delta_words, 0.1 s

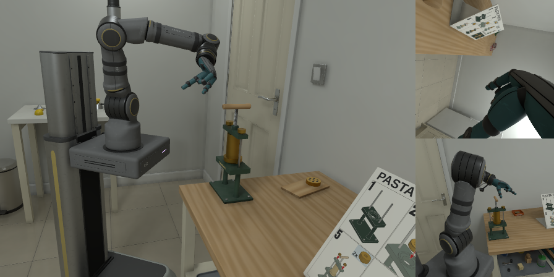R -33 121 872, -60 61 -52, 66 0 -75, 59, tips 13 -11 103, 13 86 105, 5 37 62. Base. Camera 503, 1 30 95, 100 -5 0

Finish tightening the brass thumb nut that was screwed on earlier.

done
